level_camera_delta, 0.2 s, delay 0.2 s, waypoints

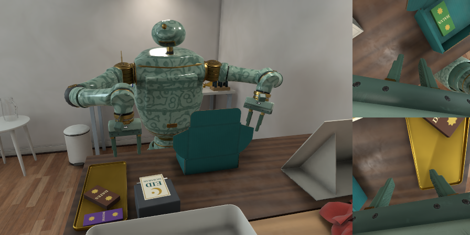R -181 407 755, 0 100 -1, -97 0 -23, 74. L 326 377 917, -23 96 -15, -83 -11 55, 32. Base. Camera 518, 0 34 94, 100 0 0

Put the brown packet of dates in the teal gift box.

R500499501500499500500 L525501519500499500500 B513475500
